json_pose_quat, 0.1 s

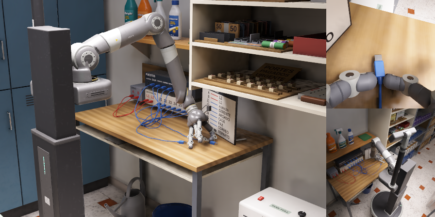R 545 -336 810, -3 -72 -70, -98 -10 15, 8, tips 0 -18 158, 30 111 167, 0 14 160, -30 117 163. Camera -931 -1673 1544, 63 72 -27, 75 -66 0
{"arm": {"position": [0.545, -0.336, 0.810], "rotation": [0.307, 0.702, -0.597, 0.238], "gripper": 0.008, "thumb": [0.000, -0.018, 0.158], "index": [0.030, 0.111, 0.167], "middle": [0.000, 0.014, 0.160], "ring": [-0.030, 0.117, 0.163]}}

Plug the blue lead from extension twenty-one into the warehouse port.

{"arm": {"position": [0.546, -0.335, 0.821], "rotation": [0.305, 0.701, -0.598, 0.241], "gripper": 0.000, "thumb": [0.000, -0.012, 0.155], "index": [0.030, 0.106, 0.171], "middle": [0.000, 0.005, 0.156], "ring": [-0.030, 0.109, 0.169]}}
